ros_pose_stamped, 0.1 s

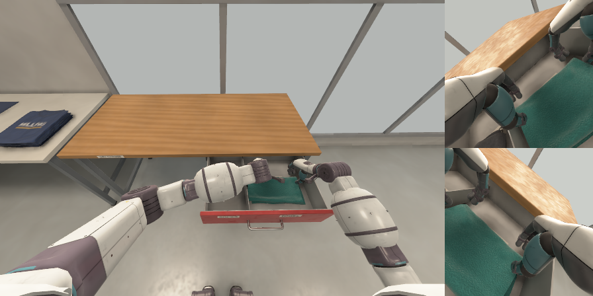R 590 -408 761, 0 0 -100, 97 22 -1, 40, tips 21 28 153, 30 88 155, 6 89 154. L 588 -195 771, 0 0 -100, -97 23 0, 40, tips 21 -27 153, 30 -88 155, 6 -88 154. Base. Head 0 49. Camera 157 0 1500, 66 0 -75, 0 -100 0
right_pose: {position: {x: 0.5899, y: -0.4080, z: 0.7609}, orientation: {x: -0.624, y: -0.782, z: 0.003, w: 0.000}}
right_gripper: {position: 0.0405}
right_thumb: {thumb_x: 0.0210, thumb_y: 0.0276, thumb_z: 0.1529}
right_index: {index_x: 0.0296, index_y: 0.0881, index_z: 0.1548}
right_middle: {middle_x: 0.0056, middle_y: 0.0888, middle_z: 0.1542}
left_pose: {position: {x: 0.5879, y: -0.1953, z: 0.7710}, orientation: {x: 0.621, y: -0.784, z: 0.001, w: 0.001}}
left_gripper: {position: 0.0403}
left_thumb: {thumb_x: 0.0212, thumb_y: -0.0274, thumb_z: 0.1530}
left_index: {index_x: 0.0296, index_y: -0.0881, index_z: 0.1549}
left_middle: {middle_x: 0.0059, middle_y: -0.0883, middle_z: 0.1543}
base: {forward: 0.0000, left: 0.0000, turn_left: 0.000}
head: {pan: 0.000, tilt: 0.849}

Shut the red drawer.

right_pose: {position: {x: 0.5823, y: -0.4079, z: 0.7939}, orientation: {x: -0.630, y: -0.776, z: -0.008, w: -0.007}}
right_gripper: {position: 0.0387}
right_thumb: {thumb_x: 0.0210, thumb_y: 0.0286, thumb_z: 0.1529}
right_index: {index_x: 0.0296, index_y: 0.0851, index_z: 0.1548}
right_middle: {middle_x: 0.0056, middle_y: 0.0878, middle_z: 0.1542}
left_pose: {position: {x: 0.5888, y: -0.1952, z: 0.8120}, orientation: {x: 0.621, y: -0.784, z: -0.001, w: 0.001}}
left_gripper: {position: 0.0406}
left_thumb: {thumb_x: 0.0213, thumb_y: -0.0276, thumb_z: 0.1530}
left_index: {index_x: 0.0296, index_y: -0.0880, index_z: 0.1549}
left_middle: {middle_x: 0.0054, middle_y: -0.0886, middle_z: 0.1549}
base: {forward: 0.0000, left: 0.0001, turn_left: 0.000}
